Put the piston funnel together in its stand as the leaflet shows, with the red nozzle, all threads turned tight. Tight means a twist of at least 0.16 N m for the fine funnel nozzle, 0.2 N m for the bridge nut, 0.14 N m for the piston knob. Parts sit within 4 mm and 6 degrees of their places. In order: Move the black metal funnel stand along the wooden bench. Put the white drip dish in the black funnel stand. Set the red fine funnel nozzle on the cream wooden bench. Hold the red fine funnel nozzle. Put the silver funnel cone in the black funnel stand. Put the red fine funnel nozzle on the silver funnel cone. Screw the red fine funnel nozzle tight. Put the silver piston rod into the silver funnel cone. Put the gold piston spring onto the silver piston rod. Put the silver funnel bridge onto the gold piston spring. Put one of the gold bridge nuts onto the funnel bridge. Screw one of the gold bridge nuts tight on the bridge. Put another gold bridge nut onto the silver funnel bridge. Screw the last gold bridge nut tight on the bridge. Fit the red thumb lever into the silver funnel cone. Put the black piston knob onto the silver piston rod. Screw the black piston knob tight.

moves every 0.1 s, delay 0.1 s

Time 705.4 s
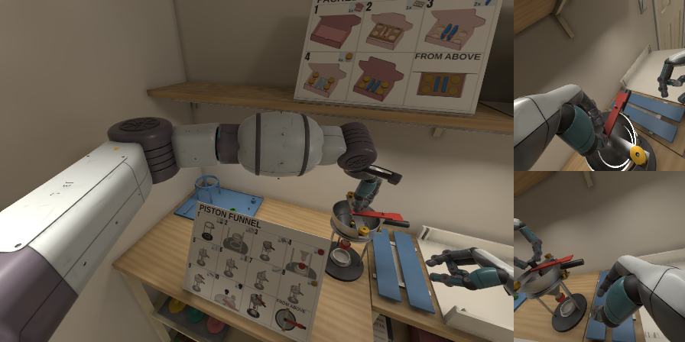C532 R622632331432565535545500589010t521537653i523580654m508554593e669541192 L580604368500600502420501439017t522462653i530424654m505425654e444548344

L500505501499533499500e492515500
L500504501499532499500e497517500
L500503501499528499500e502517500
L500502501499522499500
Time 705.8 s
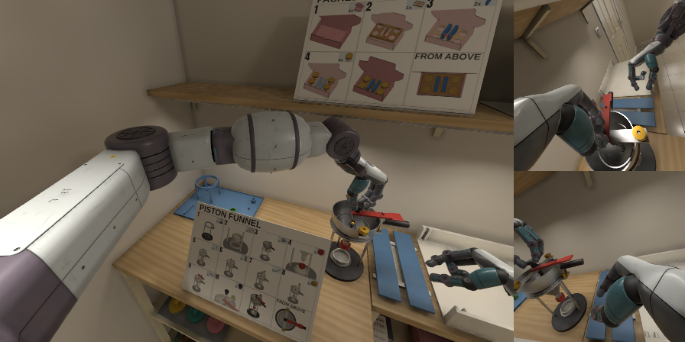C532 R622632331432565535545500589010t521537653i523580654m508554593e669541192 L580604367501600501402501480017t522462653i530424654m505425654e441552344

L501502501499512499500t500481494m501507498
L501502500
L501502500500501500500
hold
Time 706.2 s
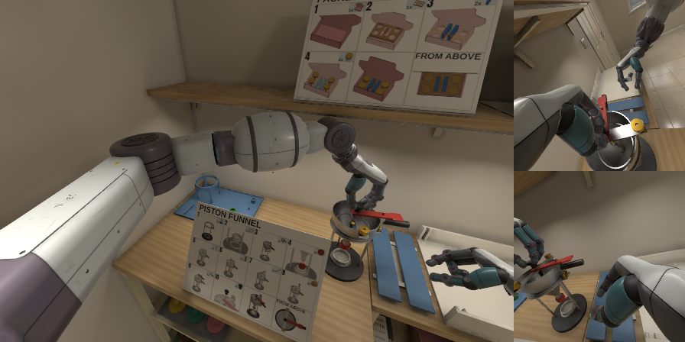C532 R622632331432565535545500589010t521537653i523580654m508554593e669541192 L579604367502600500400502494017t522462653i530424654m506424655e442556344

hold
L501501500t500487496i499508497m500505498
Lt500497499i500502499m500501499
L501500500t500501500i500499500m500499500
L500499500500498500500
L500499500500488500500i500499500m500499500
L500500500500477500500t500500499i500499500m500499500
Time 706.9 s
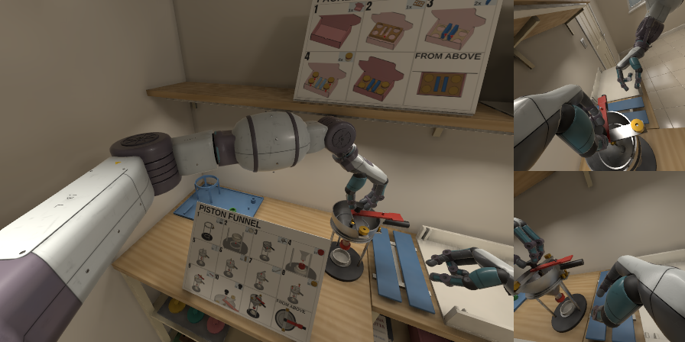C532 R622632331432565535545500589010t521537653i523580654m508554593e669541192 L579604367502600500400502494021t522464653i530423654m506423655e442555344

L500500500500469500500t500503500i500496500m500496500e496488500
L501500500500465500500t500504500i500495500
L501502500500462501500t500503500i500497500m500497500
L501501500501460501500t500501500m500497500
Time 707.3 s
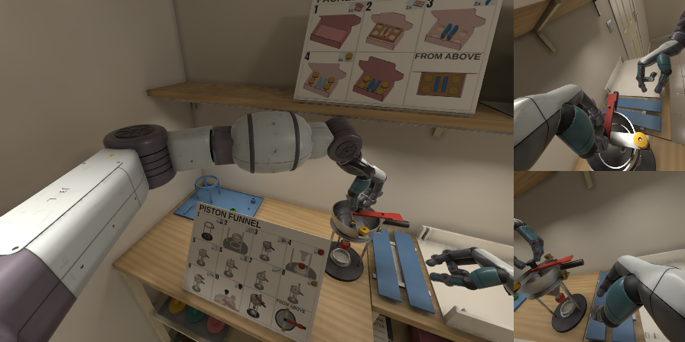C532 R622632331432565535545500589010t521537653i523580654m508554593e669541192 L579603368502600500410501456027t522466653i531419654m506420655e441551344

L502501500501459501500t500499500
L501501500501458501500i499499500e530491500
L501500500501457501500
L501500501501457502500t499500500
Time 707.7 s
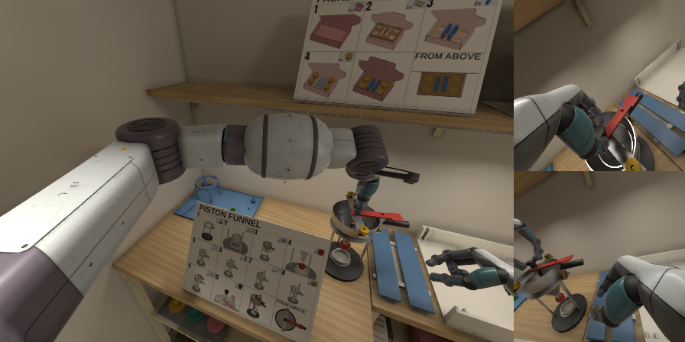C532 R622632331432565535545500589010t521537653i523580654m508554593e669541192 L580604368502600500449501414029t522467653i530418654m506417655e449547344

L501501501500457502500e545496495
L501501500500458502500
L500499500501461502500
L500501500501466503500e540503493
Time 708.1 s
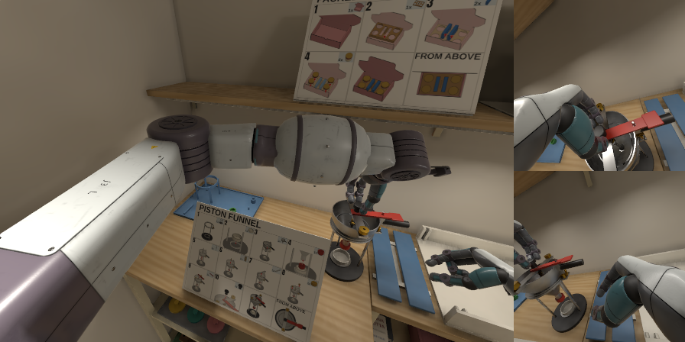C532 R622632331432565535545500589010t521537653i523580654m508554593e669541192 L580603368502600501506501400029t521467653i530417654m506417655e465546343

L500501500500478503500
L500500500500490502500
hold
hold
